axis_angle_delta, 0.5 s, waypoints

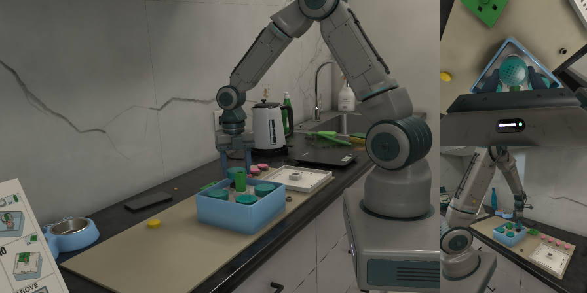R 471 -183 125, -1 0 -100, -94 -34 1, 59. Base. Camera 260 975 506, 21 -95 -25, -98 -20 -7

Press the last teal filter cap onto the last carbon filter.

position: 0.0 0.0 -2.5; gripper: 4.7
base: 0.0 0.0 0.0
